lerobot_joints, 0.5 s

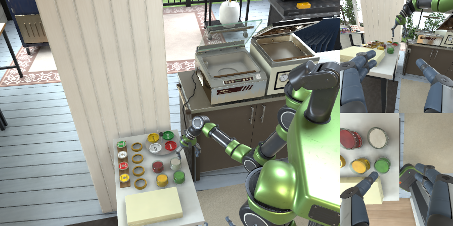R joints 20 15 85 35 -80 119, 576 -326 1026, 1 -1 -100, -75 -66 0, 80, tips 0 -49 146, 12 48 147, -12 48 147. L joints -16 -31 88 102 -72 -34, 284 -6 1018, 71 -70 0, -70 -71 1, 87, tips 0 53 145, 12 -52 146, -12 -52 146. Torso joints 831. Base. Camera 40 786 2336, 38 -67 -63, -89 -46 -5
{"right_j1.pos": 19.6, "right_j2.pos": 14.7, "right_j3.pos": 85.2, "right_j4.pos": 34.6, "right_j5.pos": -79.6, "right_j6.pos": 118.7, "right_grip.pos": 64, "right_thumb_x.pos": 0.0, "right_thumb_y.pos": -49.3, "right_thumb_z.pos": 145.9, "right_index_x.pos": 11.5, "right_index_y.pos": 48.3, "right_index_z.pos": 146.6, "right_middle_x.pos": -11.5, "right_middle_y.pos": 48.3, "right_middle_z.pos": 146.6, "left_j1.pos": -15.7, "left_j2.pos": -31.2, "left_j3.pos": 88.1, "left_j4.pos": 101.8, "left_j5.pos": -72.4, "left_j6.pos": -34.3, "left_grip.pos": 69, "left_thumb_x.pos": 0.0, "left_thumb_y.pos": 52.9, "left_thumb_z.pos": 145.3, "left_index_x.pos": 11.5, "left_index_y.pos": -51.6, "left_index_z.pos": 146.4, "left_middle_x.pos": -11.5, "left_middle_y.pos": -51.6, "left_middle_z.pos": 146.4, "t1.pos": 830.6, "forward.pos": 0.0, "left.pos": 0.0, "turn_left.pos": 0.0}

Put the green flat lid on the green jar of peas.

{"right_j1.pos": 20.1, "right_j2.pos": 14.3, "right_j3.pos": 85.6, "right_j4.pos": 34.9, "right_j5.pos": -80.0, "right_j6.pos": 118.4, "right_grip.pos": 64, "right_thumb_x.pos": 0.0, "right_thumb_y.pos": -49.5, "right_thumb_z.pos": 145.9, "right_index_x.pos": 11.5, "right_index_y.pos": 47.9, "right_index_z.pos": 146.6, "right_middle_x.pos": -11.5, "right_middle_y.pos": 47.9, "right_middle_z.pos": 146.6, "left_j1.pos": -17.0, "left_j2.pos": -31.5, "left_j3.pos": 88.5, "left_j4.pos": 102.3, "left_j5.pos": -71.5, "left_j6.pos": -34.6, "left_grip.pos": 70, "left_thumb_x.pos": 0.0, "left_thumb_y.pos": 53.2, "left_thumb_z.pos": 145.3, "left_index_x.pos": 11.5, "left_index_y.pos": -52.0, "left_index_z.pos": 146.4, "left_middle_x.pos": -11.5, "left_middle_y.pos": -52.0, "left_middle_z.pos": 146.4, "t1.pos": 830.5, "forward.pos": 25.9, "left.pos": -122.6, "turn_left.pos": 9.8}
